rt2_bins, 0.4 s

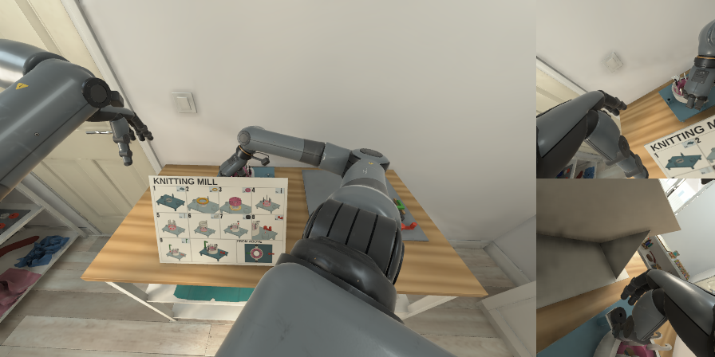R 489 -437 919, 13 -7 -99, 50 87 0, 44, tips 15 16 123, 26 76 125, 6 76 125, -13 40 66. L 604 -232 1165, 0 1 -100, -65 76 0, 96, tips 17 13 122, 29 -106 123, 6 -107 125, -18 -107 121. Base. Head -58 42. Camera 95 -71 1421, 39 -63 -67, -85 -53 0

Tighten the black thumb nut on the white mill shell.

0 118 144 128 128 128 128 146 129 130 128 128 128 128 128 128 128 128 128 128 128 128 128 128 128 128 0 128 128 128 128 128 128 128 128 128 128 128 128 128 128 128 128 128
